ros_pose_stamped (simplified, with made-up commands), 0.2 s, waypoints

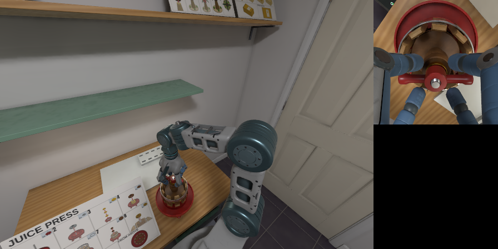R 382 -52 203, 0 -1 -100, 100 -5 0, 51, tips 0 -35 157, 35 0 158, 0 35 158, -34 0 158. Base. Camera 14 114 780, 69 -46 -55, -55 -83 0
pose: {position: {x: 0.3822, y: -0.0518, z: 0.2032}, orientation: {x: 0.725, y: 0.689, z: -0.002, w: 0.002}}
gripper: {position: 0.0506}
thumb: {thumb_x: 0.0000, thumb_y: -0.0348, thumb_z: 0.1573}
index: {index_x: 0.0351, index_y: 0.0000, index_z: 0.1578}
middle: {middle_x: 0.0000, middle_y: 0.0348, middle_z: 0.1575}
ring: {ring_x: -0.0343, ring_y: 0.0000, ring_z: 0.1580}
base: {forward: 0.0000, left: 0.0000, turn_left: 0.000}

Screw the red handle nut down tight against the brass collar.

pose: {position: {x: 0.3830, y: -0.0524, z: 0.2022}, orientation: {x: 0.725, y: 0.688, z: 0.002, w: 0.001}}
gripper: {position: 0.0505}
thumb: {thumb_x: 0.0000, thumb_y: -0.0344, thumb_z: 0.1574}
index: {index_x: 0.0350, index_y: 0.0000, index_z: 0.1579}
middle: {middle_x: 0.0000, middle_y: 0.0347, middle_z: 0.1576}
ring: {ring_x: -0.0342, ring_y: 0.0000, ring_z: 0.1580}
base: {forward: -0.0001, left: 0.0000, turn_left: 0.000}
